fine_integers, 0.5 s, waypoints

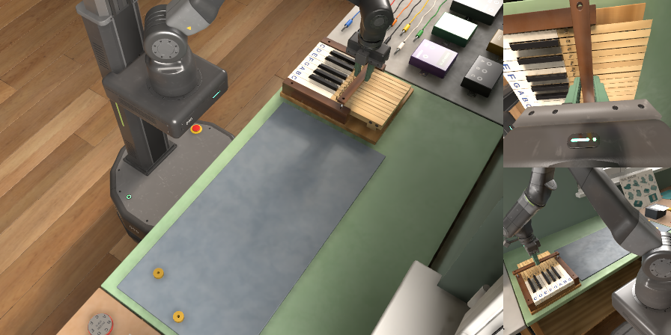R 524 309 109, 0 1 -100, 100 1 0, 23. Base. Camera 918 -766 1258, -33 45 -83, 81 59 -1
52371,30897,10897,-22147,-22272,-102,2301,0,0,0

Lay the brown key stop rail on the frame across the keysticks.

52327,30617,10897,-22143,-22267,-123,0,-13,-8,-11
